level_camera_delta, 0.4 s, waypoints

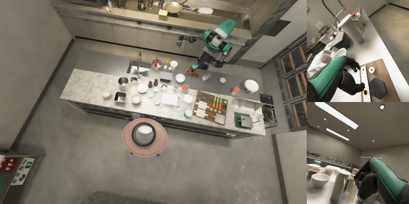R 518 1642 1656, -12 55 -83, -42 -78 -46, 0, tips 21 44 80, 18 48 125, 6 43 75, -10 40 66, -22 39 60. L 761 1801 1346, 0 100 0, 99 0 13, 42, tips 15 -18 125, 24 -76 126, 6 -75 126, -10 -40 66, -21 -39 60. Base. Camera 1925, 5 93 37, 100 -5 0

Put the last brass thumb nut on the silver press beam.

R500500500500500500500t500500500i499500500m501500499r500500501l500500500 L458550522499510501501t500501500i499500500r500500500l501500499 B500500500
